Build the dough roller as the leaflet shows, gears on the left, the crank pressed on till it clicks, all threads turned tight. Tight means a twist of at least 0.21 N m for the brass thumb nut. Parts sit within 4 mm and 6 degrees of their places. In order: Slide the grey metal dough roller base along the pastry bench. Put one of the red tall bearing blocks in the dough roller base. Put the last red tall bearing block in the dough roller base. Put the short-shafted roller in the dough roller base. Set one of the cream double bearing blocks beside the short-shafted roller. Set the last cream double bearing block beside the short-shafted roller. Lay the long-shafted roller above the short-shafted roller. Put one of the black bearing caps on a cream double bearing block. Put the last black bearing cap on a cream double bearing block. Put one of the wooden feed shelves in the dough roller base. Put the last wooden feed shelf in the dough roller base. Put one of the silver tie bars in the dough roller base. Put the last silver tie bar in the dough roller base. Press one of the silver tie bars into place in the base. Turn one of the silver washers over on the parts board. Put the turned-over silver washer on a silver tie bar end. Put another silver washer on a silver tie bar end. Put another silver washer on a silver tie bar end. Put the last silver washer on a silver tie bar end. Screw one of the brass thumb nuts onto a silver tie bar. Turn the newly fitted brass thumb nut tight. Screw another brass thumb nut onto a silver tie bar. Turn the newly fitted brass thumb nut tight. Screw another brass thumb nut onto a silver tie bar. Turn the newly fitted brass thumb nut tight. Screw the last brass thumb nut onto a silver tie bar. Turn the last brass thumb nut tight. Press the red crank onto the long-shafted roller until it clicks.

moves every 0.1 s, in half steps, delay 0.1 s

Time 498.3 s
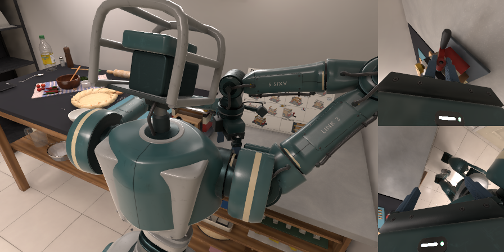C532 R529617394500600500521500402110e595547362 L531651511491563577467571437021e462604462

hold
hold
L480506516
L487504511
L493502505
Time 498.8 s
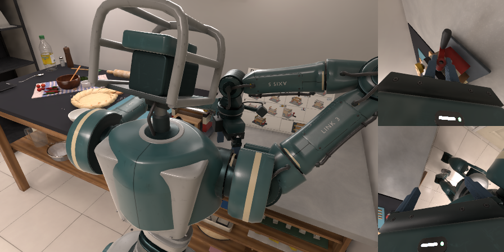C532 R529617394500600500521500402110e595547362 L531651512491563577468571437021e462604462

L499502502
L505500496
L509498491
hold
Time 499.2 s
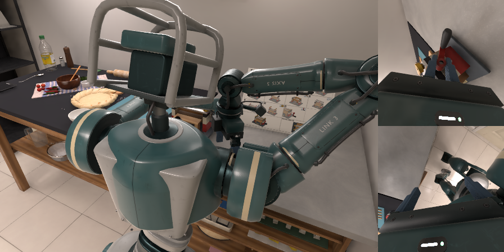C532 R528617394500600500521500402110e594547362 L531651511489563577468571437021e463604461

hold
L507498495500500500519
hold
L505498496500500500500
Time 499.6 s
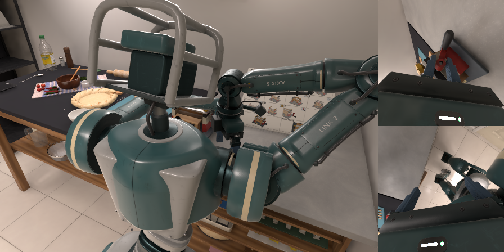C532 R528617394500600500521500402110e594547362 L532651511489563577468571437030e464604461

hold
hold
hold
hold
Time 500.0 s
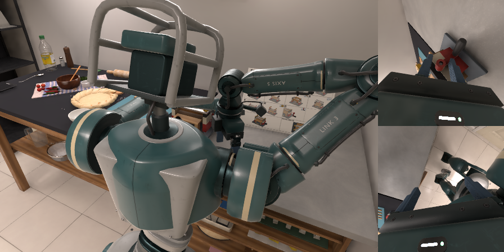C532 R529617394500600500521500402110e595547362 L532650510489563577468571437040e465603461

hold
hold
L502486483
L504470468
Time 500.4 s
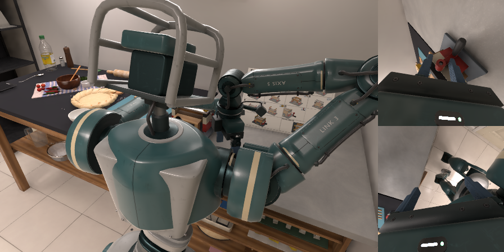C532 R529617394500600500521500402110e595547362 L532650510488563577468571437040e465603461

L503448470
L501436482
L500422491e494464499
L495416493e494462499
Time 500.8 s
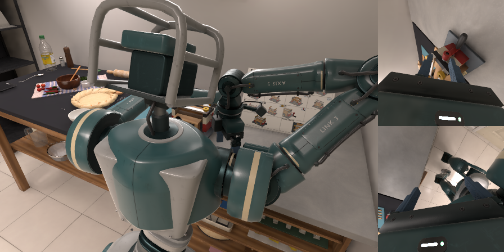C532 R529617394500600500521500402110e595547362 L533638505489563577468571437040e464598461

L480418478e480460503
L465432460e463450505
L450444446e453432502
L441456436e448418495
